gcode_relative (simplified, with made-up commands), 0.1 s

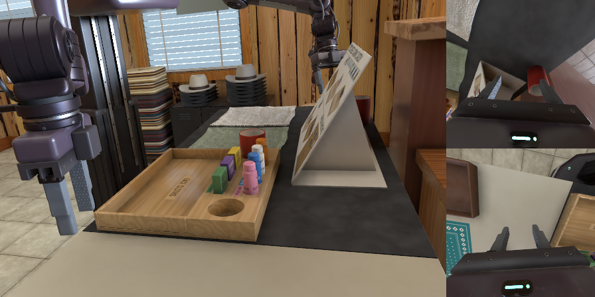R 334 -447 129, 0 0 -100, -51 86 0, 50. L 429 492 115, 24 -25 -94, 70 71 -1, 83. Base. Camera 725 -691 341, -51 80 -33, 86 51 -9

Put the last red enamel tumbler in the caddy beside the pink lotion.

T2 G91 G1 X17.1 Y0.5 Z-1.1
